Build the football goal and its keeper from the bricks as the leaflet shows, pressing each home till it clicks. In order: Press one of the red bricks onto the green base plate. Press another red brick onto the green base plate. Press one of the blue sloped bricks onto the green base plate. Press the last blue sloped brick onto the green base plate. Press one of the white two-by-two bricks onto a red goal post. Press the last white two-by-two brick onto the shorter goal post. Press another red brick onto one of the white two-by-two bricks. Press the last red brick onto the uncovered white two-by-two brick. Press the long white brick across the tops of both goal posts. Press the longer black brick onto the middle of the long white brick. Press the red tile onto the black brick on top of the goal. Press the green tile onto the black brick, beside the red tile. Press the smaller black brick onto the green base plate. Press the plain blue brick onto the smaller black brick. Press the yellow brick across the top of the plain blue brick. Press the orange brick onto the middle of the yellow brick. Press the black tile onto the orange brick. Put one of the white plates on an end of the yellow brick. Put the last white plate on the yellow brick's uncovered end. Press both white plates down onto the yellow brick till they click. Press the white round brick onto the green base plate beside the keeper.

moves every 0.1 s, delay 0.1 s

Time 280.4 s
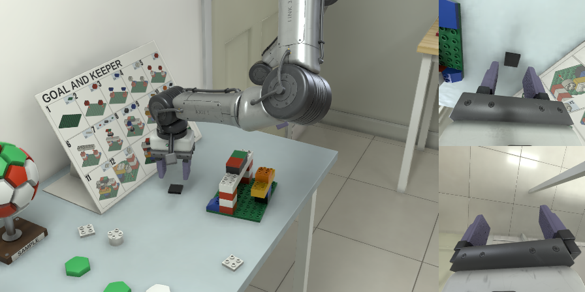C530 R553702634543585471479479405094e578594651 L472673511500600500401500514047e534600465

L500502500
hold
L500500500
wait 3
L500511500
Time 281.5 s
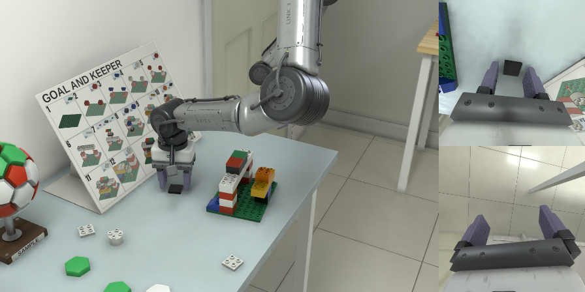C530 R553702634543585471479479405094e578594651 L472681511500600500401500514047e533602468

hold
hold
L500500500500500500460
L500500500500500500460
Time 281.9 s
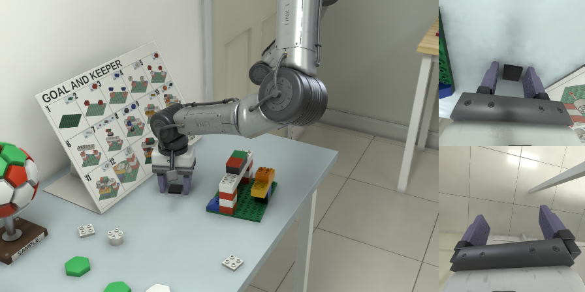C530 R553702634543585471479479405094e578594651 L472683511500600500401500514047e533602469

L500500500500500500460
L500500501500500500460
L500500500500500500465
L500500500
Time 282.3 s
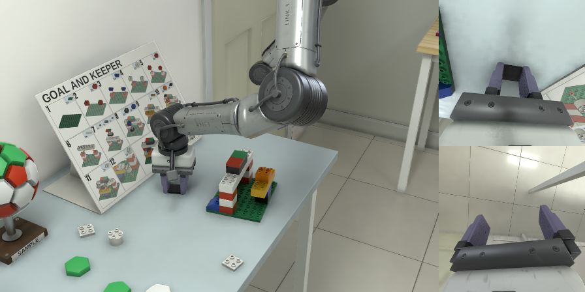C530 R553702634543585471479479405094e578594651 L472683511500600500401500514031e533602469

hold
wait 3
L500495500
L500488500
L500478500
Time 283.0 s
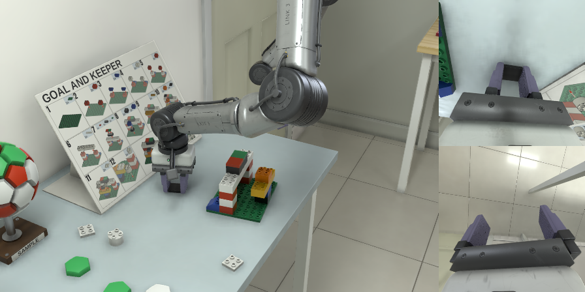C530 R553702634543585471479479405094e578594651 L472681511500600500401500514031e533602469

L501469500
L503463499500501500500
L507460498500503500500e504484481
L516465496500504500500e508482478
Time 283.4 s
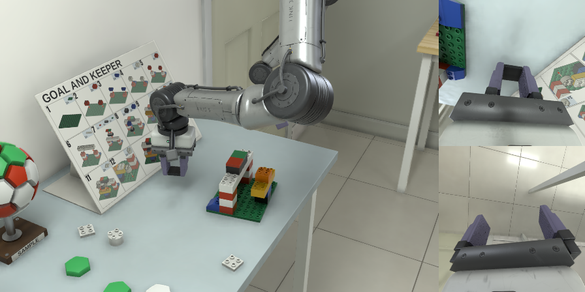C530 R553702634543585471479479405094e578594651 L473668511500600500401500516031e534599464

L525472493500504500500
L536479492500504499500
L543484490500504499500
L546487489500504500500
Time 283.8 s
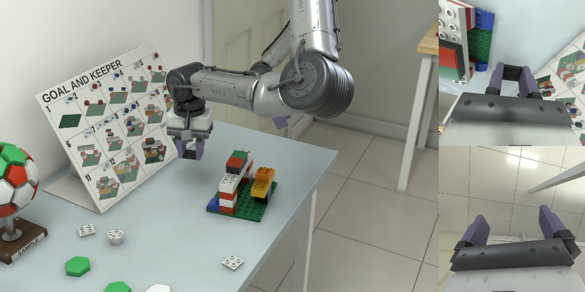C530 R553702634543585471479479405094e578594651 L484656508500600500402500522031e540591455

L546487489500504500500
L546487489500504500500
L546488490500503499500
L545489490500504499500
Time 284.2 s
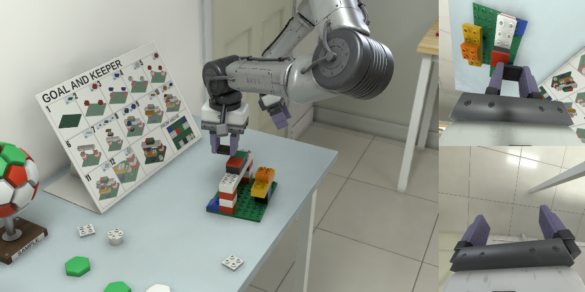C530 R553702634543585471479479405094e578595651 L504651503500600500404500527031e552577446

L543492490500504500500
L535501492501504500500
L526511494500503500500
L515520497500502500500
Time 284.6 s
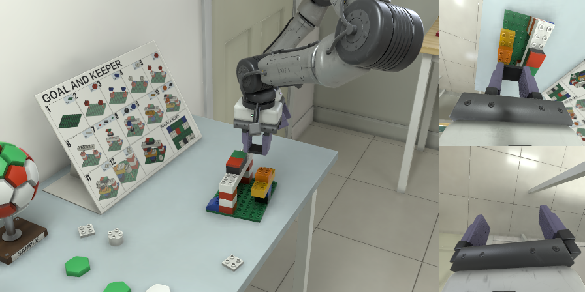C530 R553702634543585471479479405094e578594651 L521649499500600500405500533031e559563440

L507524499500502500500e501509505
L502520500
L500514500
L500507500
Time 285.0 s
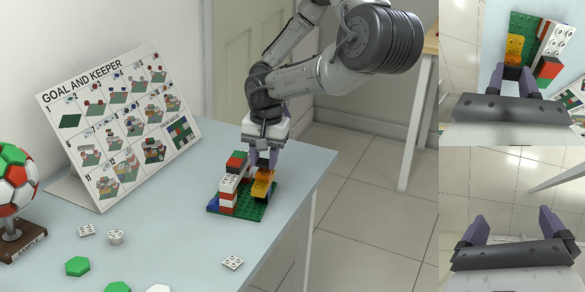C530 R553702634543585471479479405094e578594651 L524658499500600500406500535031e560565441

hold
hold
hold
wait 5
L500503500
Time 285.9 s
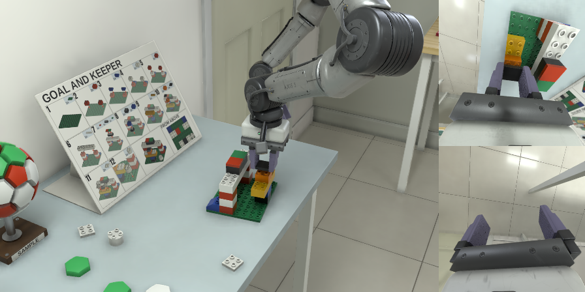C530 R553702634543585471479479405094e578594651 L524659499500600500406500535031e560567442

L500505500500499499500
L500506500
L499505500
L500504500
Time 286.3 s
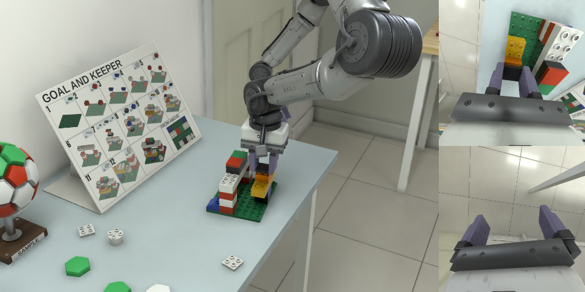C530 R553702634543585471479479405094e578594651 L523661498501600500406501534031e560568442

L500504500
hold
hold
L500503500
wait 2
L500507500
L500510500
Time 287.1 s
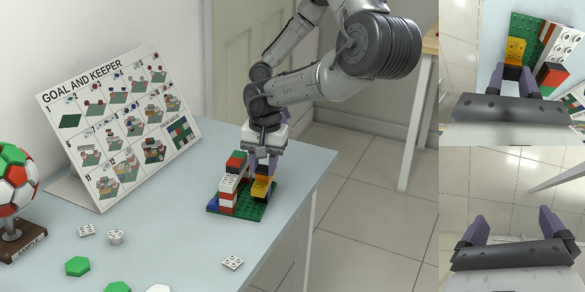C530 R553702634543585471479479405094e578594651 L523661498501600500406501534031e560568443

L500509500499500500500
L500509500
hold
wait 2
L500505500
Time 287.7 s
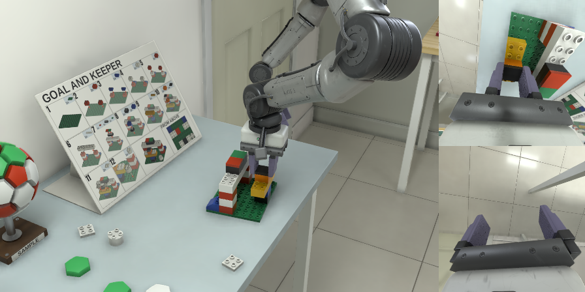C530 R553702634543585471479479405094e578594651 L523662498501600500406501534031e561569443

L500501500500500500511
L500500500
hold
hold
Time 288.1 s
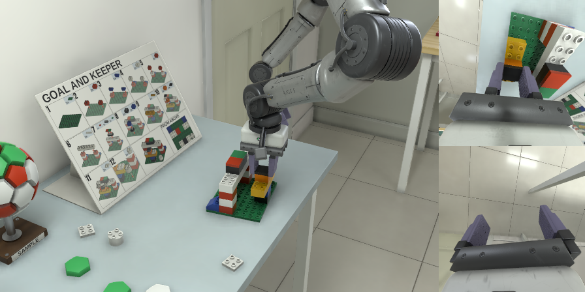C530 R553702634543585471479479405094e578594651 L523662499501600500406501534036e560569443

hold
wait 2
L500496500
L500491499500500500506
L499486496500501500500
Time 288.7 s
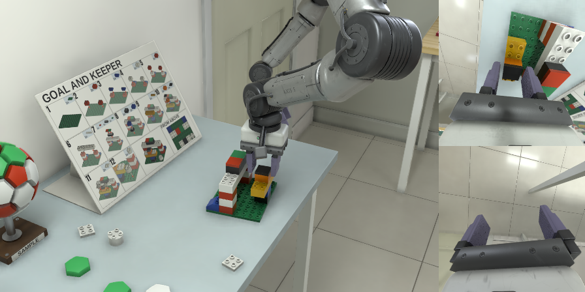C530 R553702634543585471479479405094e578594651 L523661499501600500406501534042e560569443

L498484492
L494488483500503500500
L490495474500505500500
L486504463500507500500
